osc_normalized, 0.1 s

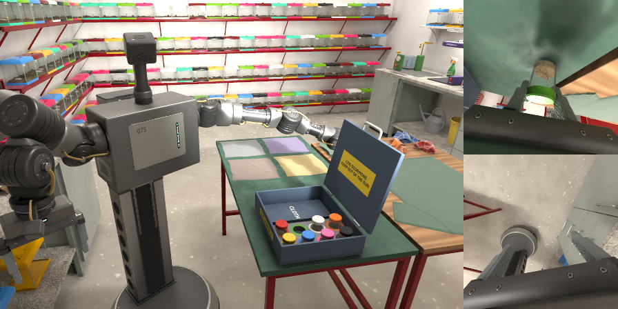R 474 -449 354, 0 0 -100, 0 -100 0, 110. L 578 724 50, 58 -20 -79, 31 95 0, 45. Base. Camera 1060 -509 799, -67 62 -42, 68 73 0

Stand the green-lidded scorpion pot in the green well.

[0.000, 0.000, 0.000, 0.000, 0.000, 0.000, -1.00, -0.015, 0.003, 0.046, 0.000, 0.000, 0.000, 0.35, 0.000, 0.000, 0.000]
